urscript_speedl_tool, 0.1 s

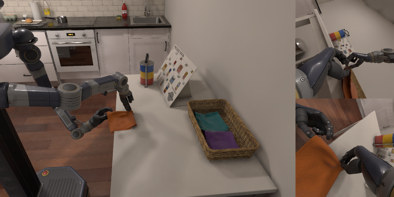R -111 734 985, 36 90 -24, -24 34 91, 0, tips 17 45 122, 24 55 125, 6 55 125, -10 43 56, -22 41 51. L -232 752 976, 86 -45 -25, -22 13 -97, 22, tips 14 -28 124, 24 -66 125, 7 -66 125, -10 -40 66, -21 -39 59. Base. Camera 1604, 0 55 83, 100 0 0

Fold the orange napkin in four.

speedl(in_tool([0.000, 0.000, 0.000, 0.00, 0.00, 0.00]), a=5) # right
rq_move(255) # right
set_thumb([0.000, 0.000, 0.000]) # right
set_index([0.000, 0.000, 0.000]) # right
set_middle([0.000, 0.000, 0.000]) # right
set_ring([0.000, 0.000, 0.000]) # right
set_little([0.000, 0.000, 0.000]) # right
speedl(in_tool([0.019, 0.011, -0.027, -0.14, -0.06, 0.17]), a=5) # left
rq_move(190) # left
set_thumb([0.000, 0.000, 0.000]) # left
set_index([0.000, -0.010, 0.000]) # left
set_middle([0.000, 0.000, 0.000]) # left
set_ring([0.000, 0.000, 0.000]) # left
set_little([0.000, 0.000, 0.000]) # left
set_base([0.000, 0.000, 0.00])
